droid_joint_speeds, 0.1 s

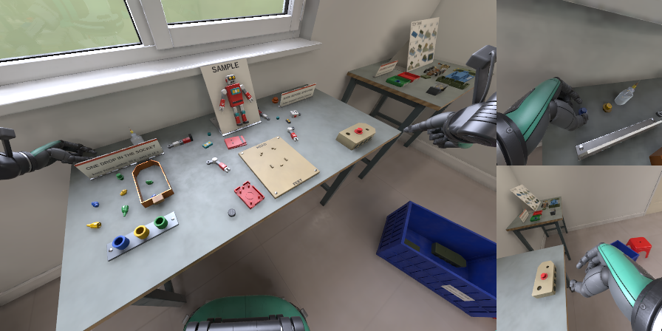R joints 45 99 -36 126 39 -74 145, 526 -469 193, 69 4 -72, 5 -100 0, 16, tips 15 25 124, 15 69 126, 7 43 74, -10 40 66, -21 39 60. L joints 33 64 -17 62 111 -40 4, 612 527 37, 36 -63 -69, -87 -49 0, 12, tips 15 -27 124, 15 -66 126, 7 -43 74, -10 -40 66, -21 -39 60. Torso joints 168. Base. Head -2 36. Camera 183 -3 456, 66 -3 -75, -4 -100 1

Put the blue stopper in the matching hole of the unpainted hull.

[0.00, 0.00, 0.00, 0.00, 0.00, 0.00, 0.00, 0.84, 0.000, 0.000, 0.000, 0.000, 0.000, 0.000, 0.000, 0.000, 0.000, 0.000, 0.000, 0.000, 0.000, 0.000, 0.000, 0.02, -0.07, -0.02, -0.02, -0.04, 0.04, -0.01, 0.96, 0.000, 0.000, 0.000, 0.000, 0.000, 0.000, 0.000, 0.000, 0.000, 0.000, 0.000, 0.000, 0.000, 0.000, 0.000, 0.000, 0.000, 0.000, 0.00, 0.00, 0.00]
